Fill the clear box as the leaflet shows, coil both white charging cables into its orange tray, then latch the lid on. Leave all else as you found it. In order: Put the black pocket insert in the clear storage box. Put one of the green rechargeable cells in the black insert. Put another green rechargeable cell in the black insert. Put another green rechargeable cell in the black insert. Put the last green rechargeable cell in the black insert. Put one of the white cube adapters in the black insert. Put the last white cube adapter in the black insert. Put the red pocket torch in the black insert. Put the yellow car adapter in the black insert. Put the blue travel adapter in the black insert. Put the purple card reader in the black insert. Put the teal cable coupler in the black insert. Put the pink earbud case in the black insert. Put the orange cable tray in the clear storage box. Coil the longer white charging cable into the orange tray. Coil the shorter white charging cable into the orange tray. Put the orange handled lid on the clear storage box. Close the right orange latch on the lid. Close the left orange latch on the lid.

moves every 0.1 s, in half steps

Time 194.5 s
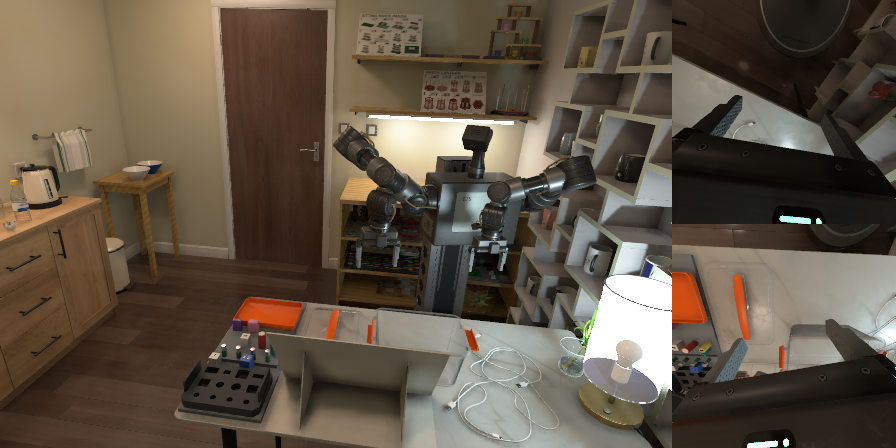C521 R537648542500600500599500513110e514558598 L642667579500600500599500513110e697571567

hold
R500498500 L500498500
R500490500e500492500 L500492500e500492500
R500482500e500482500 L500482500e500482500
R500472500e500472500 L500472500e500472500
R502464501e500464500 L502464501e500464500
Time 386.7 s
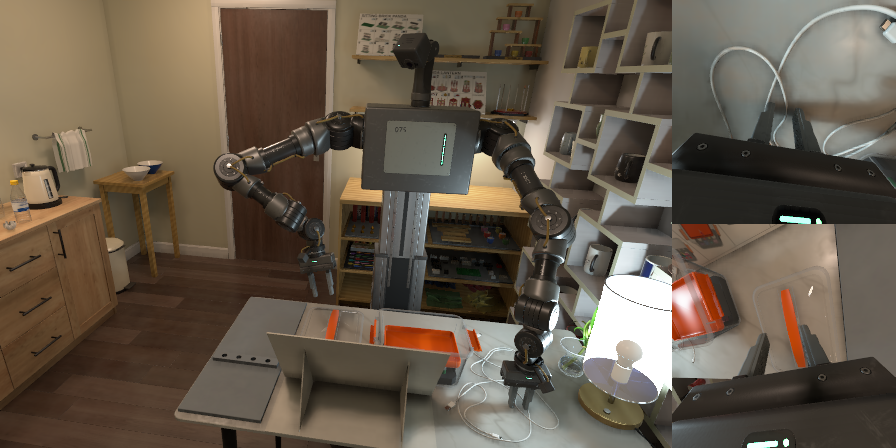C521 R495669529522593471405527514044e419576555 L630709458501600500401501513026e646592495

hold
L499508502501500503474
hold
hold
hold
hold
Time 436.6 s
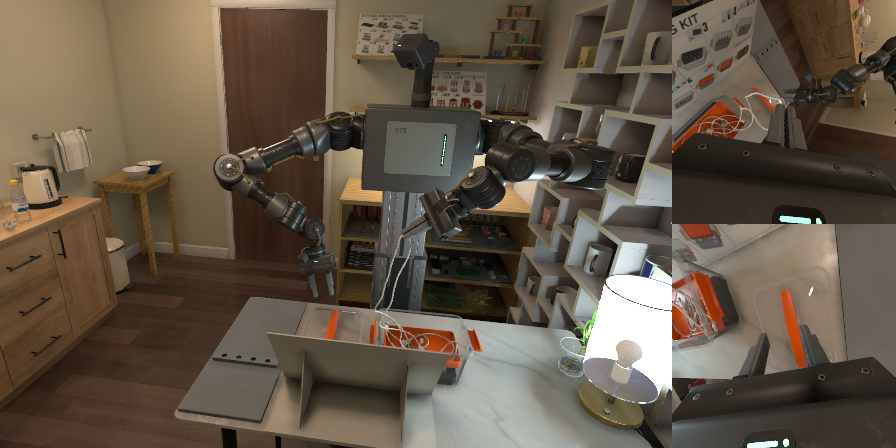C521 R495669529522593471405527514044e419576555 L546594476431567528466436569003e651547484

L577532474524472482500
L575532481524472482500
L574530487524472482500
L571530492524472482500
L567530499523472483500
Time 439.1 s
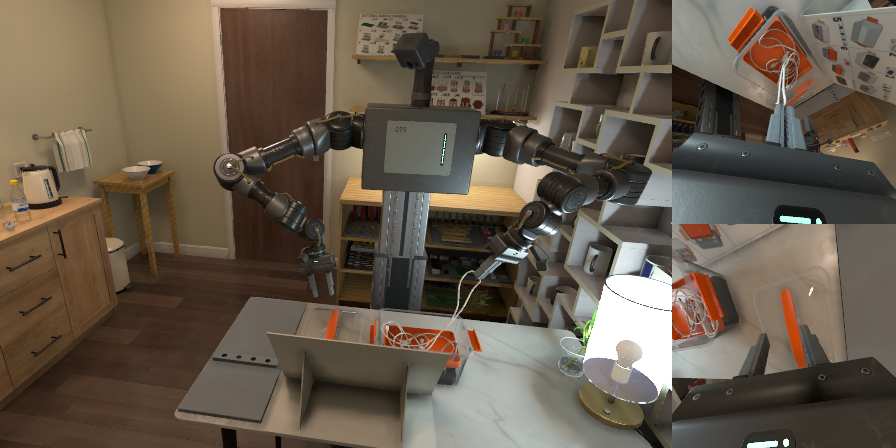C521 R495669529522593472405527514044e419576555 L599626488451585520422468447003e688561501

L524530551516468484500
L518530554516466484500
L512532555514464483500
L508532555514464483500
L502530554513464485500
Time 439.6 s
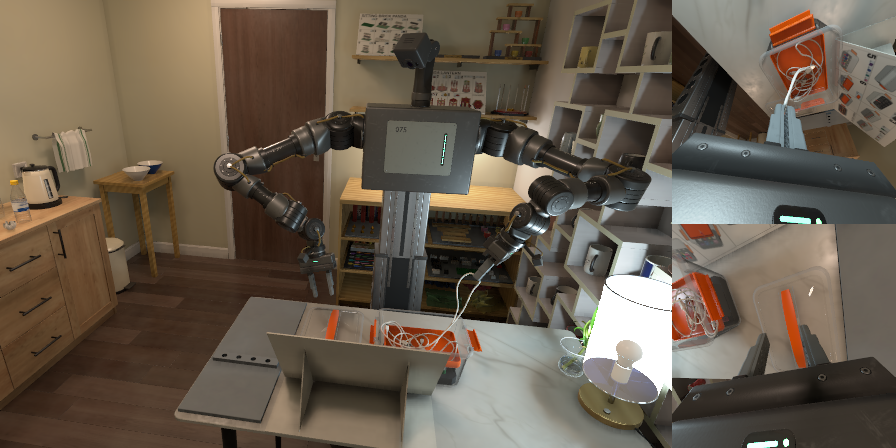C521 R495669529522593471405527514044e419576555 L603634501458589518439487422003e691566504

L496530551513464485500
L493530549512464486500e483518493
L488532541512464486500
L481530533511462488500
L475530527511462488500
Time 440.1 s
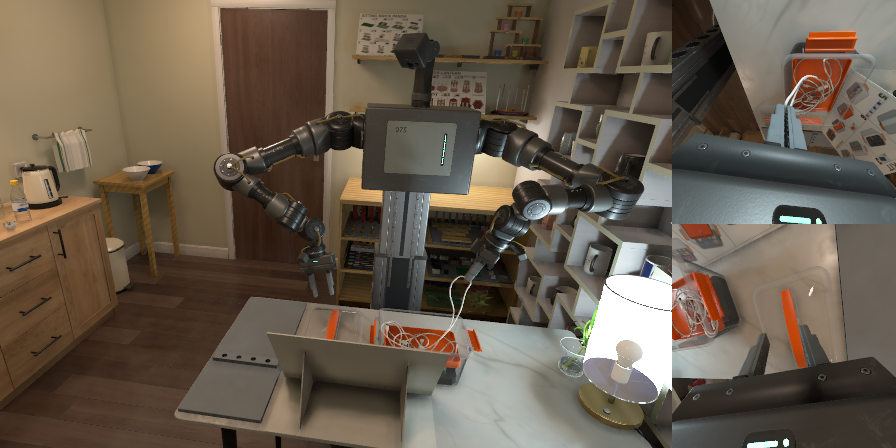C521 R495669529522593471405527514044e419576555 L601642513464592515466502406003e686572502

L470530520511462488500
L464532514510462490500
L459532507510460490500
L455530502509460492500
L453530501511462493500
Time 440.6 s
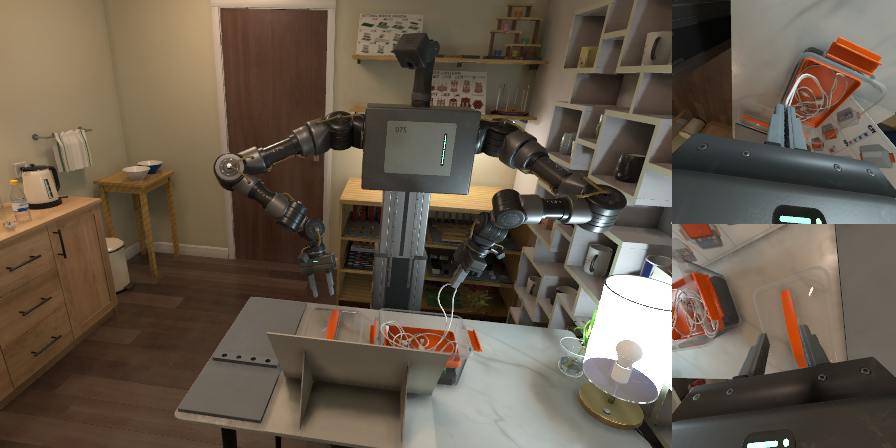C521 R495669529522593471405526514044e419576555 L592650516468594512501513401003e673579498

L453530498509462492500
L452530496509460492500
L452532496509460492500
L456532493508460491500
L459530491508460491500
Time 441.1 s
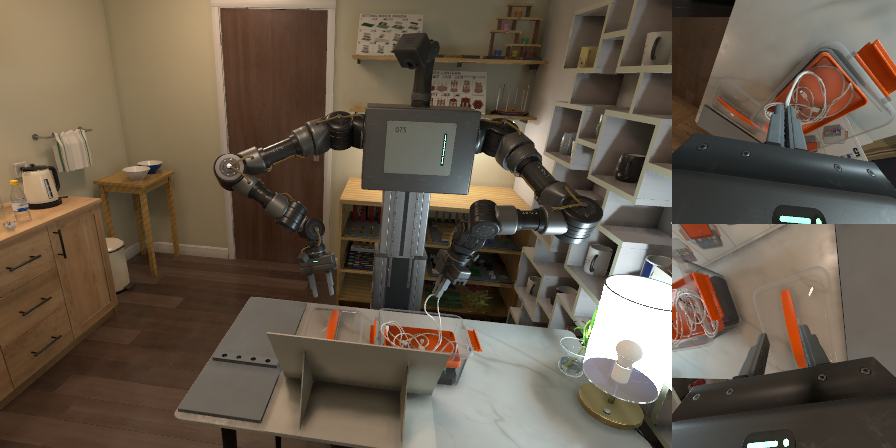C521 R495669529522593471405527514044e419576555 L580658515472595510536520409003e658586495

L460530489508460491500e442508488
L463530488508460491500e443492484
L465530485506460490500e443494486
L467530481504460489500e448506494
L468532480503462490500e449516501
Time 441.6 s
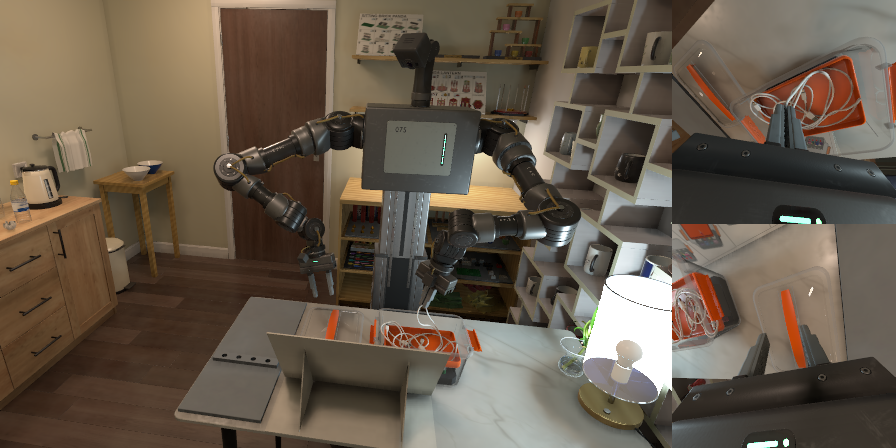C521 R495669529522593471405527514044e419576555 L570666512478597507567520428003e644587492

L468532475501462489500
L472534473501468489500
L473534471500472488500
L474534469500476488500
L475532467500476488500
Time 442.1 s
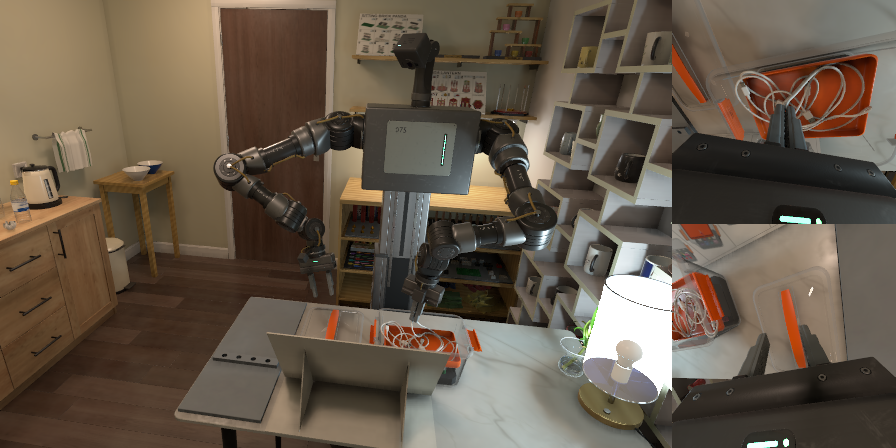C521 R495669529522593471405526514044e419576555 L563675504486599503586513450003e630591493

L478532467499478490500
L479532468499478490500
L482534467498478492500
L485534466498480492500
L485534466498482492500
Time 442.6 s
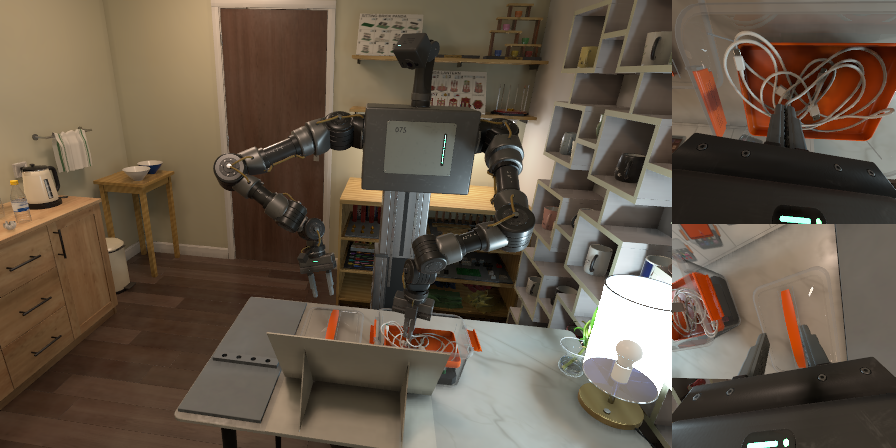C521 R495669529522593471405527514044e419576555 L558684496495600501595505468003e619594496

L486530469498484495500
L492518482499490497500
hold
L500500500
hold
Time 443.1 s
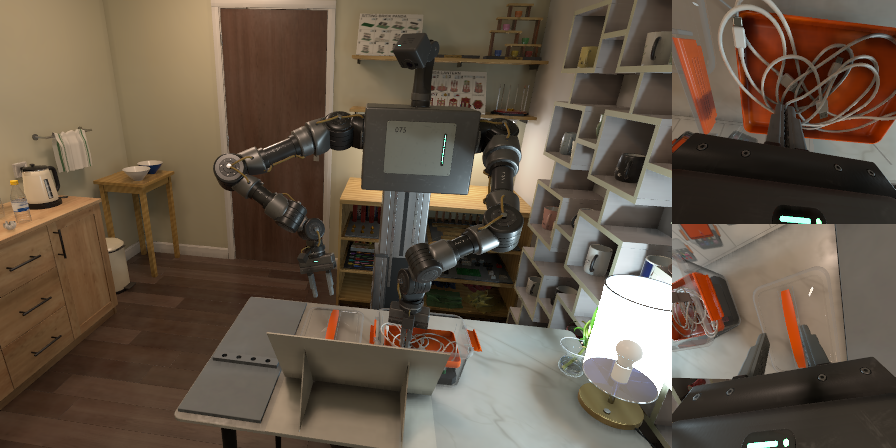C521 R495669529522593471405527514044e419576555 L556688492497600500597503475003e613595498

hold
hold
hold
hold
L501500498500498500510
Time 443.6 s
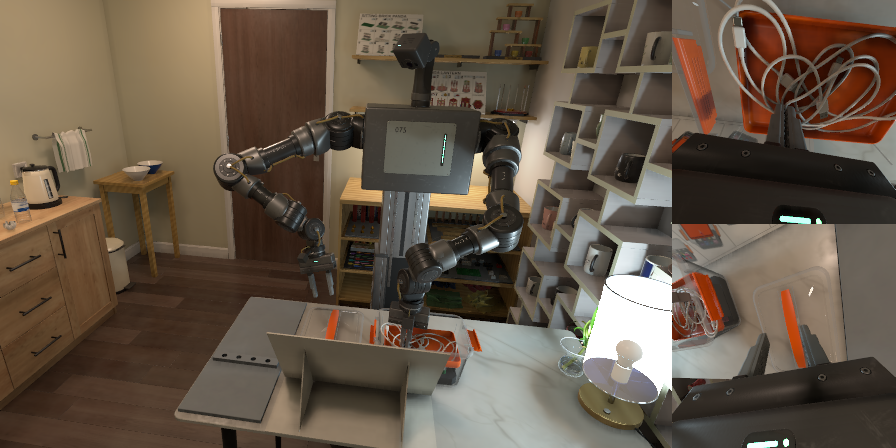C521 R495669529522593471405527514044e419576555 L556688492497600500597503475003e613595498

hold
L500500500
hold
L501492503500502500500
L502472501
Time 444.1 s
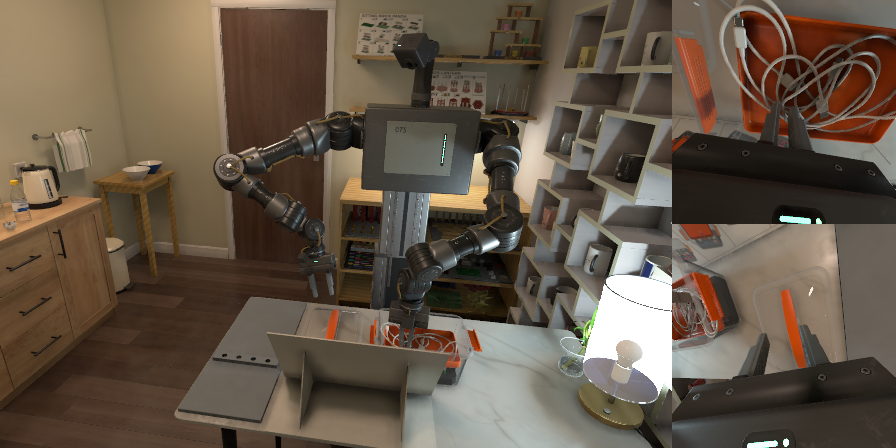C521 R495669529522593471405527514044e419576555 L556687492497600500597502475013e613595498

L501450498500510500500
L500436500498526499500
L500428500499546497500e497438469
L503424499499566497500e485400457
L512426500498578495500e485384457
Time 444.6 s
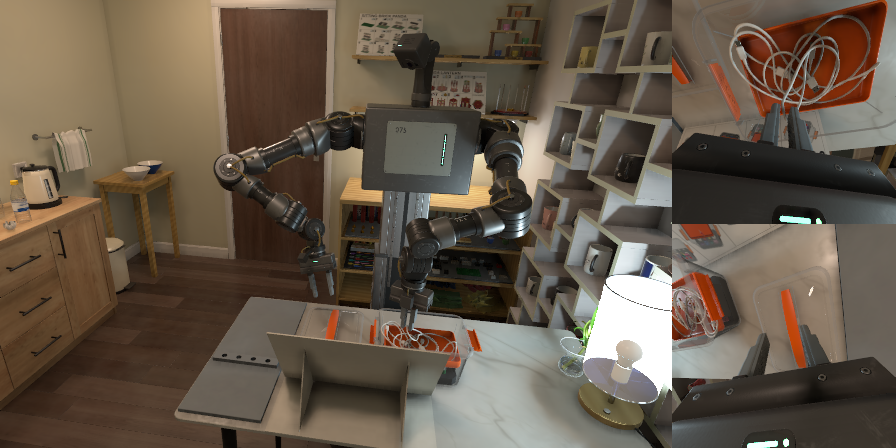C521 R495669529522593471405527514044e419576555 L556670492498600499582501442013e614581491

L528436500498584495500e503402467
L546452501498586495540e527434476
L564468497498586496540e549450479
L574482499497584498540e558460482
L577486498497582498540
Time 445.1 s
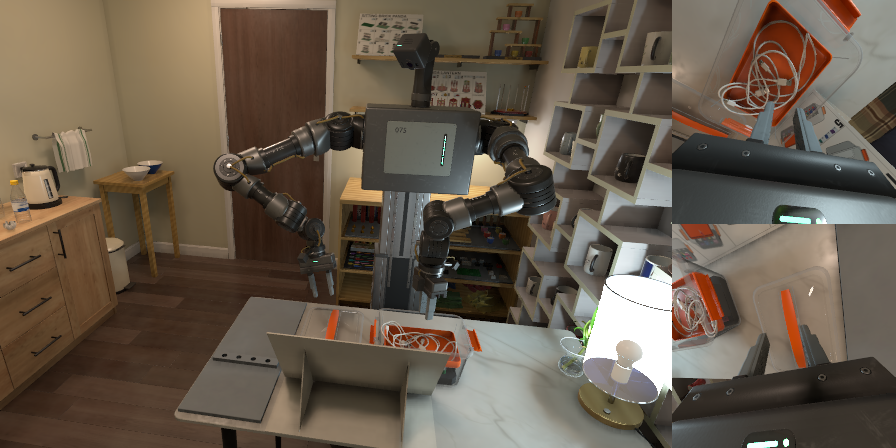C521 R495669529522593471405527514044e419576555 L570660491500600496520496402035e621564484

R503506502503498502500 L579488499497584498537
R507524508509498505500 L579488499496584500500
R515544513516498512500 L579488499496584500500
R523564520524498518500e572538398 L579488499497584501500e582468498
R527574522528496523500e595546381 L580488497497584501500
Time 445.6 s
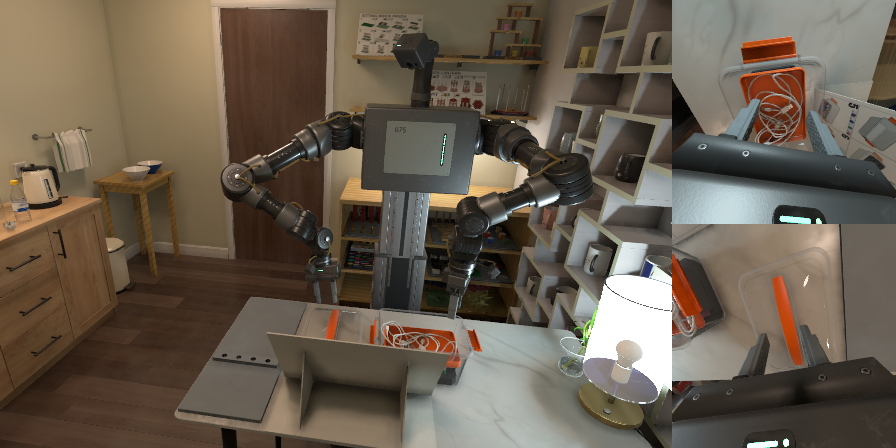C521 R498679532514598484402517515044e427581544 L590657491496600494449493415065e641556483

R527576522527494525500e607550393 L580488497496584502500
R522574522524494523500e602552418 L578488500498584503500
R516572516518494517500 L577486502498586503500
R506568513510496510500 L576488504498586503500
R502558505504498505500 L575486501497584505500
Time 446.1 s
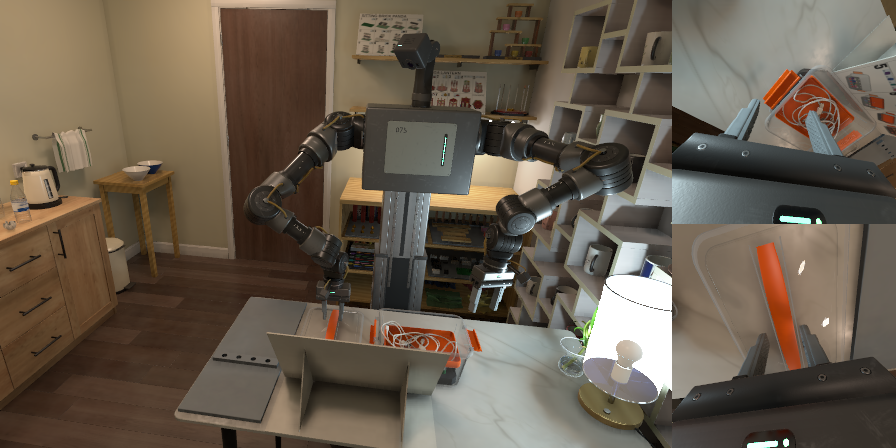C521 R502698536500600500401500512044e447594527 L610654491489599497405489472065e665550487

R499548502 L570488503500578504500e594498542
R500534500 L555490501500560504500
R502522501 L537496500499540502500
R500512500 L517498498500520500500
L504498500500508500500
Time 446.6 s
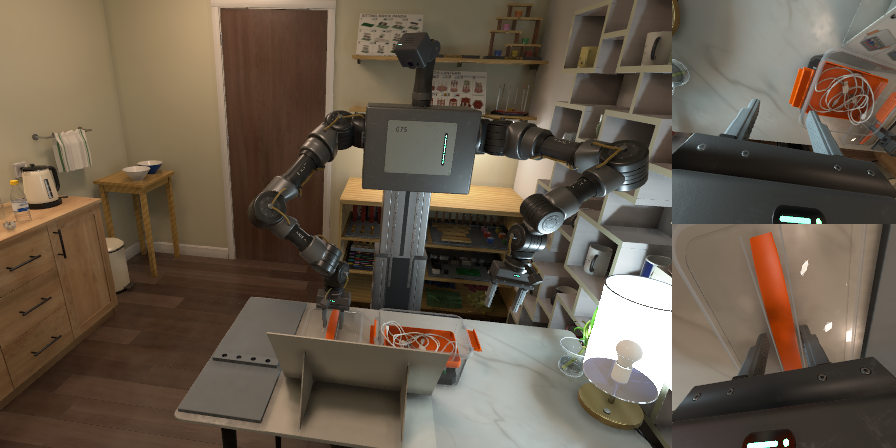C521 R503704536500600500401500511044e450598529 L620652491486599501402486510065e680549494

R497502501
hold
hold
hold
hold
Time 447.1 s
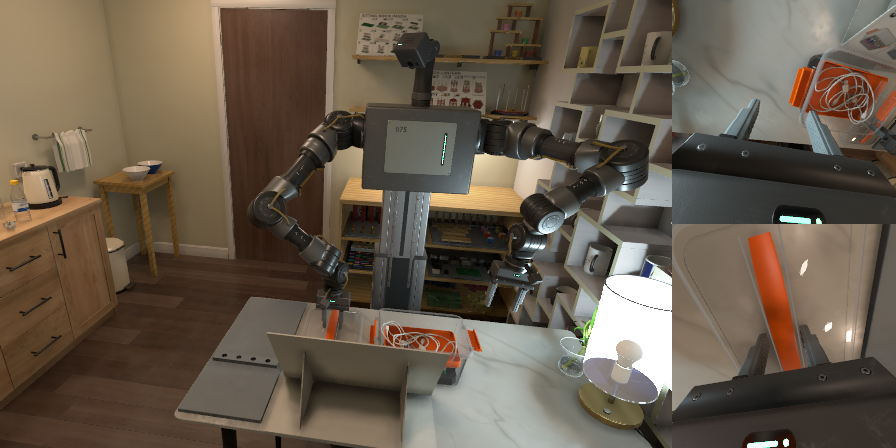C521 R502704536500600500401500512044e450598529 L620652491486599501402486511065e680548494

hold
R499500502
L500500500
hold
hold
R500500500500500500460
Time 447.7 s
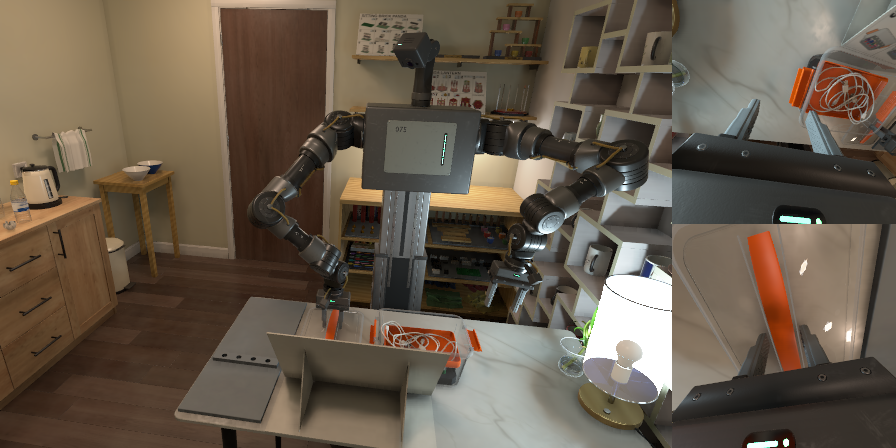C521 R502704536500600500401500512044e450598529 L620652491486599501402486511065e680549494

R500500500500500500460
R500500500500500500460
R500500500500500500471
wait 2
R500492500
R500474500
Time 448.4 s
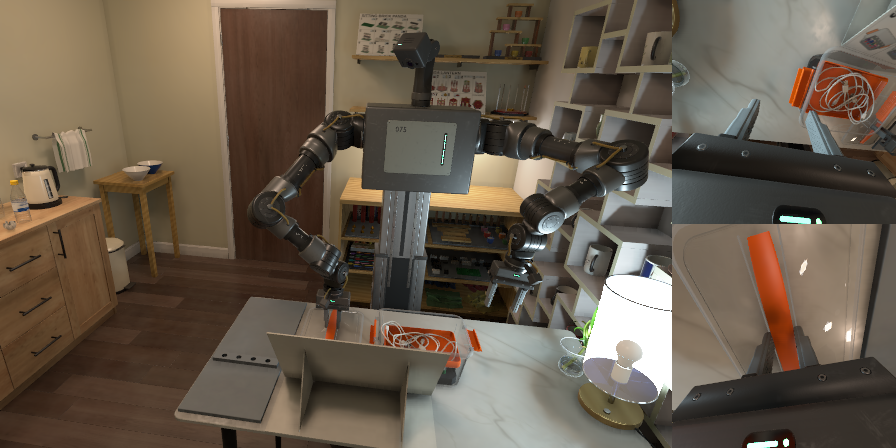C521 R502704536500600500401500512028e450598529 L620652491486599501402486511065e680549494

R500456500
R500442500
R500430500500502500500
R500412500502506501500e494452467
R500406500502514501500e499446461
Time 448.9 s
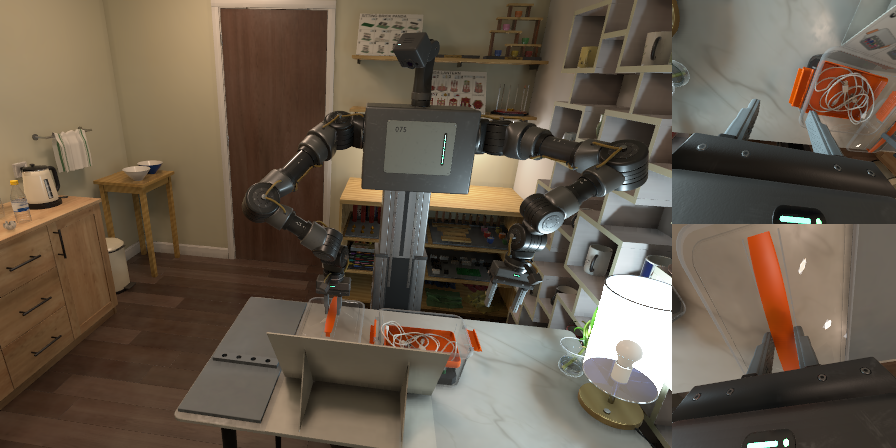C521 R502688536500600500401500514028e447590525 L620652491486599501402486511065e680549494

R498420499502526501500
R500444500501534503500
R500456500501540503500
R500460500500540500500
R499460502500538500500
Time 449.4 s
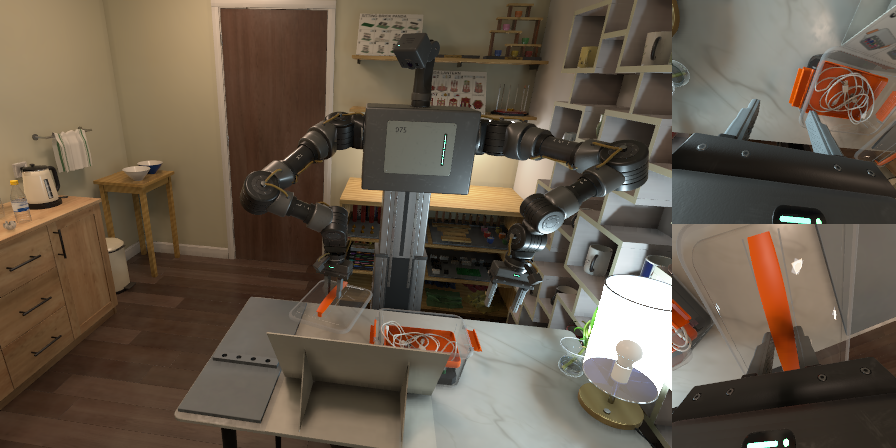C521 R502673536500600500409500542028e447581519 L620652491486599501402486511065e680549494

R503460499500538500500
R507464495500538500500
R517466491500540500500
R529470485502540501500e543470457
R544476475502540501500e565460442
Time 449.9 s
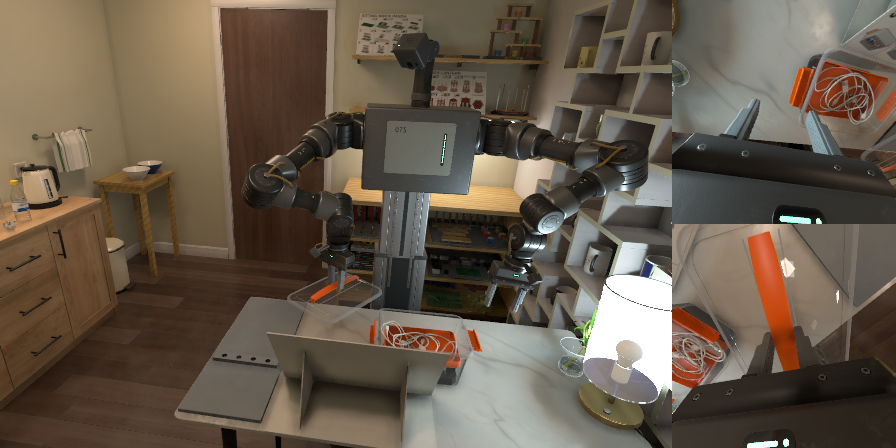C521 R505664534500600500429500570028e452574513 L620652491486599501402486511065e680549494

R560484463500538500500e579462441
R574490455500538500500e589474449
R587496448500538500500
R595498446500538500500
R599500443500536500500
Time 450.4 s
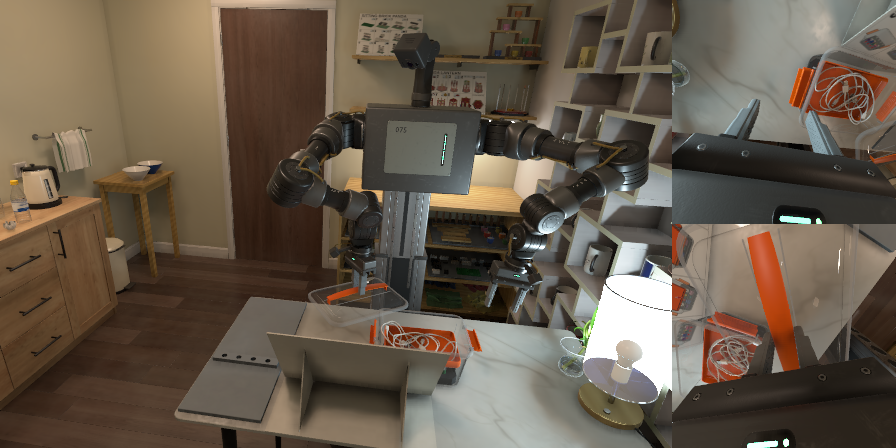C521 R524661523500600501456499590028e473569500 L620652491486599501402486511065e680549494

R600500442500536500500
R598502441498536499500
R597502442498536499500e587496485
R599502443498536499500e597476484
R597500442500536500500e598476489
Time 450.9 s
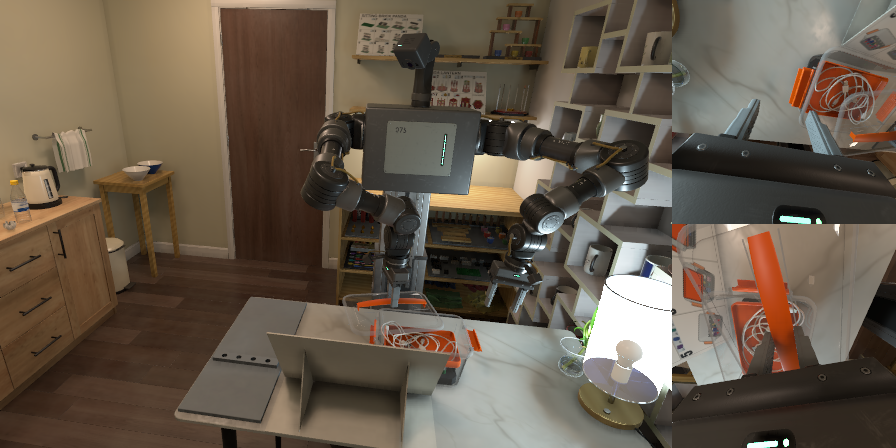C521 R549662508500600501487499599028e496567495 L620652491486599501402486511065e680549494

R598500441498536499500e593492498
R586504450498532499500e576506504
R562512464498524499500
R535516479498514499500
R514512492
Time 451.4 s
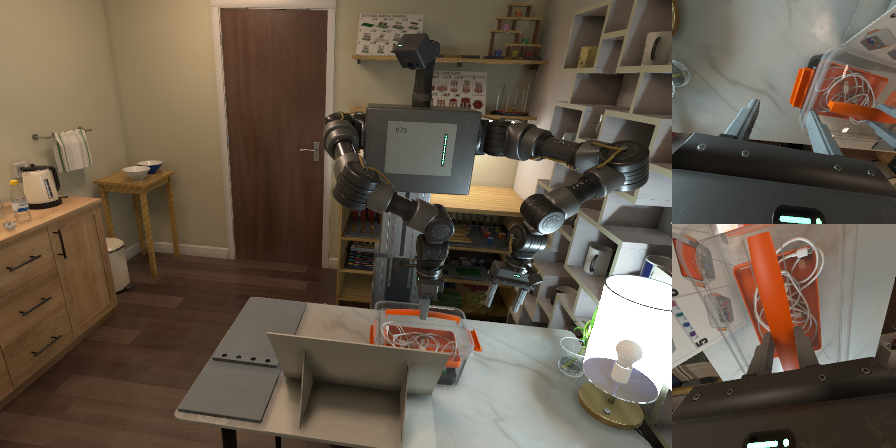C521 R568664497500600500511500599028e514568495 L620652491486599501402486511065e680549494

hold
R500502500500500500500
R500500500
hold
hold
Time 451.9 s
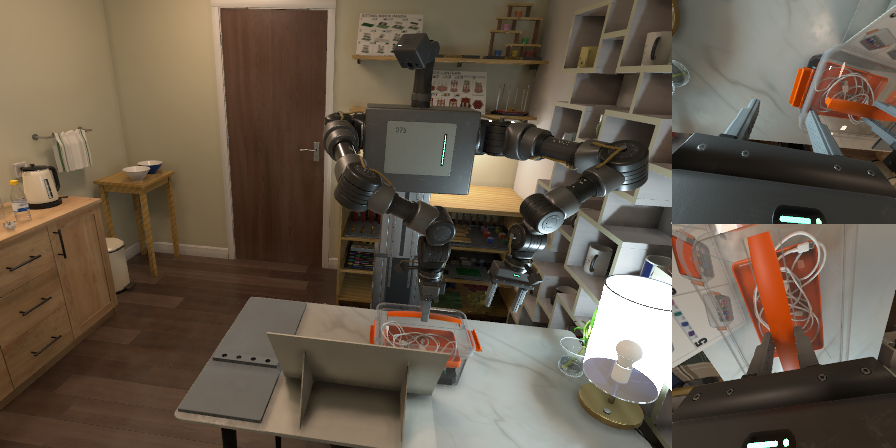C521 R569665496500600500512500599028e515568495 L620652491486599501402486511065e680549494

hold
R499502502
R499508502
R499512502
R500512500
